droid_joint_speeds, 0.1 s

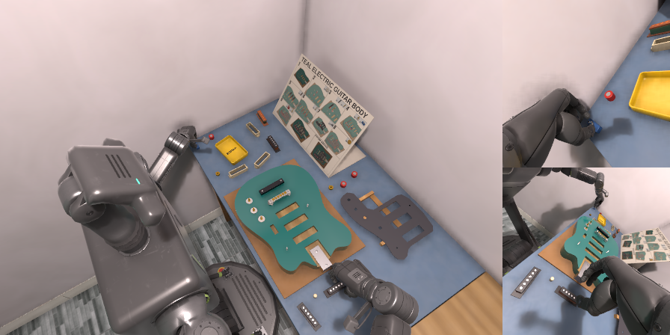R joints 55 65 -66 104 107 -67 -63, 377 -247 958, 0 0 -100, -2 100 0, 26, tips 15 26 124, 23 67 125, 6 67 126, -10 40 66, -21 39 59. L joints -22 13 37 117 -3 -67 38, 251 557 850, 9 15 -98, -48 -86 -18, 6, tips 15 -32 124, 15 -62 126, 7 -44 74, -9 -40 66, -21 -39 59. Torso joints 379. Base. Camera 126 -319 1890, 21 50 -84, 86 -51 -9

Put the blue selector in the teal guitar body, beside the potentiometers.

[0.00, 0.00, 0.00, 0.00, 0.00, 0.00, 0.00, 0.73, 0.000, 0.000, 0.000, 0.000, 0.000, 0.000, 0.000, 0.000, 0.000, 0.000, 0.000, 0.000, 0.000, 0.000, 0.000, 0.00, 0.00, 0.00, 0.00, 0.00, 0.00, 0.00, 1.00, 0.000, -0.010, 0.000, 0.001, 0.013, 0.000, 0.000, 0.000, 0.000, 0.000, 0.000, 0.000, 0.000, 0.000, 0.000, 0.000, 0.000, 0.000, 0.00]
